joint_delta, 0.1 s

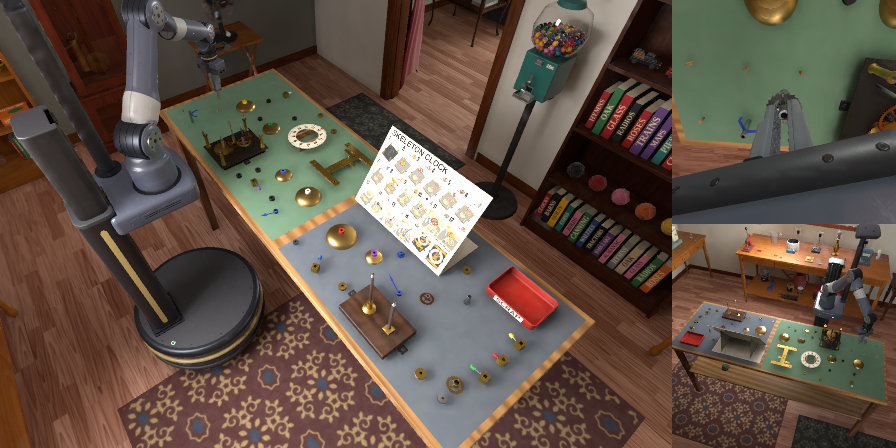R joints -39 44 73 1 62 17, 462 346 171, 0 0 -100, 37 -93 0, 11. Torso joints 577. Base. Camera -62 -1179 1099, 38 52 -77, 80 -60 -1

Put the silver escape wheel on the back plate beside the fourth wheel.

R545451566499487456496 B500500500
